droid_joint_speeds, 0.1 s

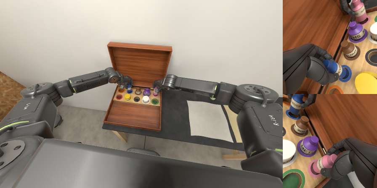R joints 75 30 -101 91 -134 44 -128, 561 -39 924, 0 0 -100, 86 50 0, 27, tips 13 18 105, 20 57 105, 6 57 105, -9 36 47, -19 36 42. L joints 60 48 -80 93 59 -43 16, 562 168 925, 0 0 -100, -82 57 0, 23, tips 13 -20 104, 20 -56 105, 5 -54 105, -9 -36 47, -18 -35 43. Torso joints 820. Base. Head 8 55. Camera 126 11 1479, 56 8 -82, 14 -99 0

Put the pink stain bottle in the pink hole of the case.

[-0.02, 0.03, -0.01, 0.03, -0.04, -0.01, 0.02, 0.85, 0.000, 0.000, 0.000, 0.000, 0.000, 0.000, 0.000, 0.000, 0.000, 0.000, 0.000, 0.000, 0.000, 0.000, 0.000, -0.02, -0.01, 0.00, -0.02, -0.01, 0.02, 0.00, 0.90, 0.000, 0.000, 0.000, 0.000, 0.000, 0.000, 0.000, 0.000, 0.000, 0.000, 0.000, 0.000, 0.000, 0.000, 0.000, 0.000, 0.000, 0.000, 0.00, 0.00, 0.00]
